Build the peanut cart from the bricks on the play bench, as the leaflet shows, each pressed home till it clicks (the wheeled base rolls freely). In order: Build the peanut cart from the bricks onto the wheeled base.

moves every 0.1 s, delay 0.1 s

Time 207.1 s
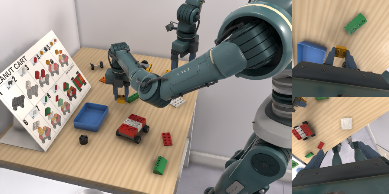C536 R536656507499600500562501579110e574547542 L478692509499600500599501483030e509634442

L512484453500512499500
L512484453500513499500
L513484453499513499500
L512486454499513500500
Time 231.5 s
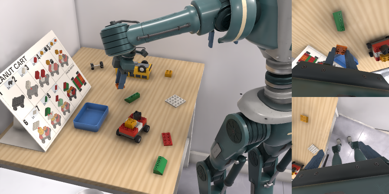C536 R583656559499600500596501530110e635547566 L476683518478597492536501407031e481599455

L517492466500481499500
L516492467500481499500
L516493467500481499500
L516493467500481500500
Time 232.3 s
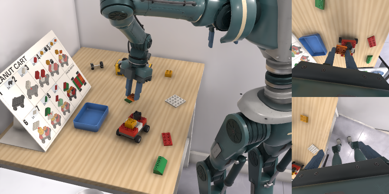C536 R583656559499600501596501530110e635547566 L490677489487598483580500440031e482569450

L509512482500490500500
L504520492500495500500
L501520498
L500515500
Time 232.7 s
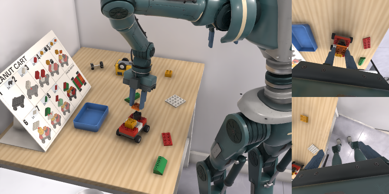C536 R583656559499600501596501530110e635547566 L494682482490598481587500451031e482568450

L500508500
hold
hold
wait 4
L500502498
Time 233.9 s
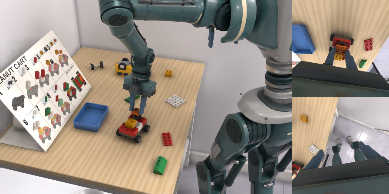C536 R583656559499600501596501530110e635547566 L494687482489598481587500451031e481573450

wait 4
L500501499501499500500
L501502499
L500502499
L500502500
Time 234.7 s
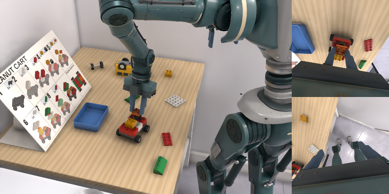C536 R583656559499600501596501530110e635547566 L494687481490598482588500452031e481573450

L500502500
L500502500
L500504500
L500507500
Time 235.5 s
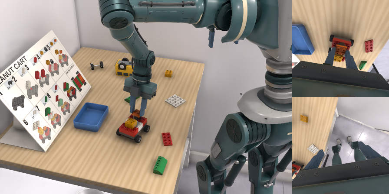C536 R584656559499600501596501530110e635547566 L494689482489598481587501451031e481575450

L499511499498499501500
L499511499497499502500
L499511499498500500500
L499511499501500497500
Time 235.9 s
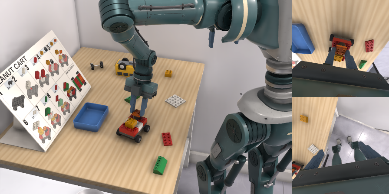C536 R584656559499600501596501530110e635547566 L494689482486596477588501452031e481578450

L499511499501500498500
hold
L499510499500500500500
hold
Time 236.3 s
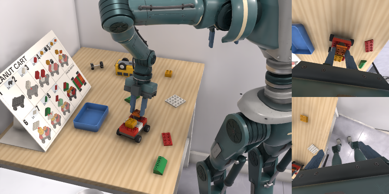C536 R584656559499600501596501530110e635547566 L494689482488597478588500452031e481578450

hold
hold
L500507499
L500503500500500500500
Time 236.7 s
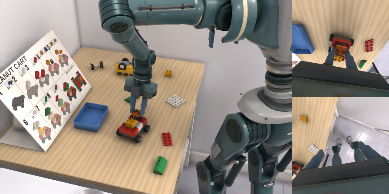C536 R584656559499600501596501530110e635547566 L494689482488597478587500452031e481578450

L500502500
L500501500500500500514
hold
hold
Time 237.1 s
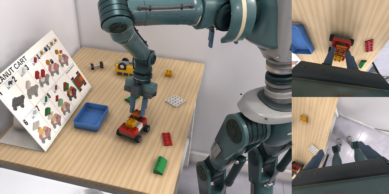C536 R583656559499600501596501530110e635547566 L494689482488597477587500452038e481578450

hold
hold
hold
L500487501500500500511
L501474503500499500500
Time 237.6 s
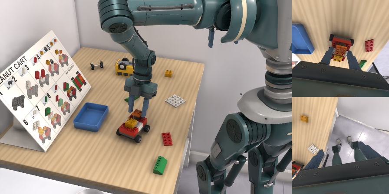C536 R583656559499600501596501530110e635547566 L494689482488597477588500452046e481578450

L505472512501494500500
L510479522502487499500
L512489530502483499500
L513497533502482499500
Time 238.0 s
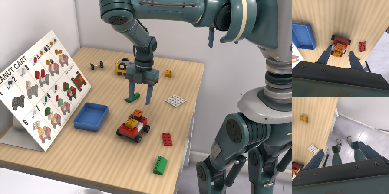C536 R583656559499600501596501530110e635547566 L497678488491597478593500463056e482572449

L514502535503481499500
L514504535503481499500
L514505535503481500500
L514505535503481500500
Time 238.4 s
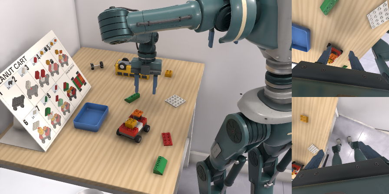C536 R583656559499600501596501530110e635547566 L503679503498598480599500490056e480588451

L514504535503481500500
L513504535503481500500e505536519
L513505535503481501500e506533521
L513505535503481501500
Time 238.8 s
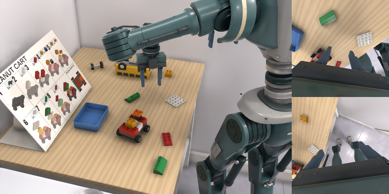C536 R583656559499600501596501530110e635547566 L508680518503599484598500518056e482605457

L514504534503481501500
L513504535503481501500
L513504536503481501500
L513504535503482501500
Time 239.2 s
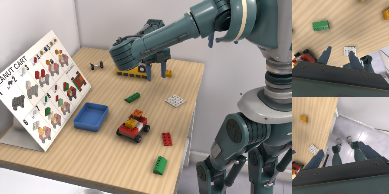C536 R583656559499600501596501530110e635547566 L514682533505599489589500545056e486618467

L513504534503482502500
L513504535503481502500
L513504535502481502500
L512504535502481502500
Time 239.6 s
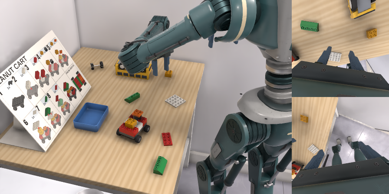C536 R583656559499600501596501530110e635547566 L520684548505600494573500568056e492627479

L512504535502481502500
L512504535502481502500
L512504534502481503500
L512505534502481503500
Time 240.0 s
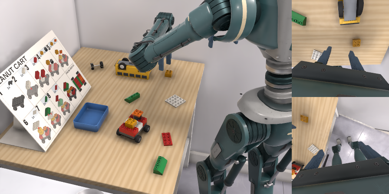C536 R583656559499600501596501530110e635547566 L525686563504600497551500586056e499634491

L512509533502482503500
L511513531502484502500
L507519520501489502500
L503522509501495501500
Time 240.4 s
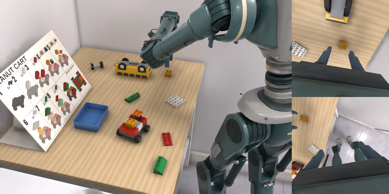C536 R583656559499600501596501530110e635547566 L530690577501600500528500596056e509637503

L500521502
L500516500
L500508500
hold
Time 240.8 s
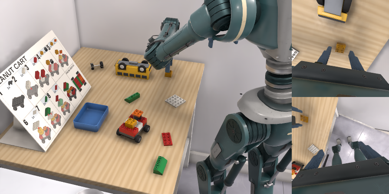C536 R583656559499600501596501530110e635547566 L530698578500600500526500597056e512639505

hold
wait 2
L500510500
L500518500
L500518499
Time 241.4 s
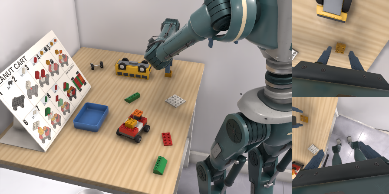C536 R583656559499600501596501530110e635547566 L530699578500600500526500597056e513639505

L500513500e501500502
L500507500
L500502500500500500500
L500500500
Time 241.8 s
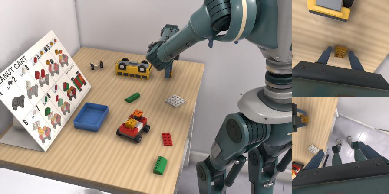C536 R583656559499600501596501530110e635547566 L530705578500600500526500597056e514640505

L500500500500500500463
hold
hold
hold
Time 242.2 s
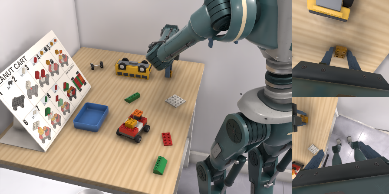C536 R583656559499600501596501530110e635547566 L530705578500600500526500597039e514640505

hold
hold
hold
hold
L500489500
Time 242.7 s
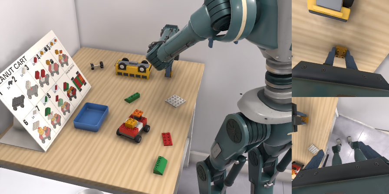C536 R583656559499600501596501530110e635547566 L530705578500600500526500597030e514640505

L499476500
L492465501500499500500
L485460500499497499500
L480457499499496498500
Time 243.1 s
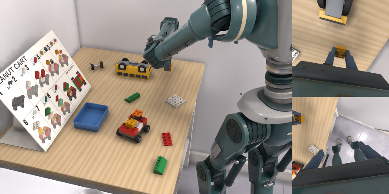C536 R583656559499600501596501530110e635547566 L528694578500600500525500597030e511638504

L481460497500495498500
L485470496500496499500
L490479496499497500500
L495490498
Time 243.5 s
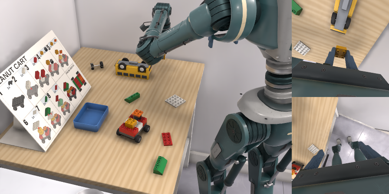C536 R583656559499600501596501530110e635547566 L521679576502600500519500598030e505633503

hold
hold
hold
B500500502
B501498509
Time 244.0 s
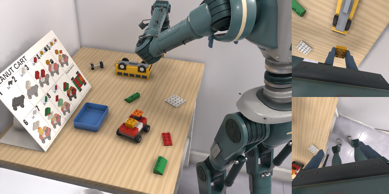C536 R583656559499600501596501530110e635547566 L520678576502600499518500598030e505633503

B503495519
L500500500 B505492529
B506490538
B507488546
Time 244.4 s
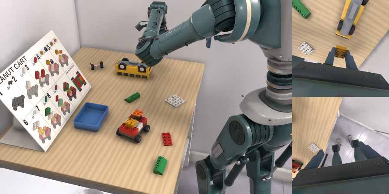C536 R580656559499600500593501536110e632547569 L516678572502600499512500599030e505633499

B508486554
B510484562
B511483568
B512482573
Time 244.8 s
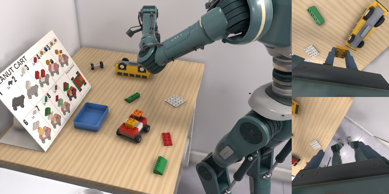C536 R571656558499600500586501551110e621547576 L505678560502600500495500600030e507633487

B512481576
B513479580
B514479582
B514479582
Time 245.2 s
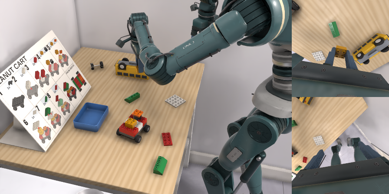C536 R559656554499600500572500569110e605547583 L495678541502600500472500596030e513633471

B513480582
B513480580
B513481577
B512481572
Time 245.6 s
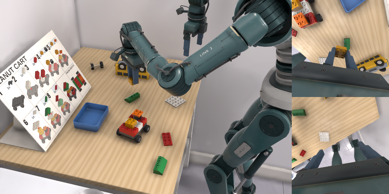C536 R548656547499600500554500584110e585547586 L489678519502600501450500587030e523633455

B511483567
B509485560
B508487553
B507488544
